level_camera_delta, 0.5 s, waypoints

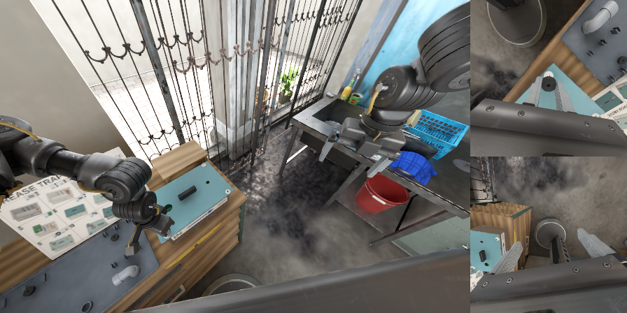R 300 340 278, 0 100 0, 89 0 -45, 110. L -248 588 182, 0 100 0, -94 0 35, 27. Base. Camera 771, 0 74 67, 100 0 0

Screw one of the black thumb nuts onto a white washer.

R500500500 L500503500500500500475 B500500500
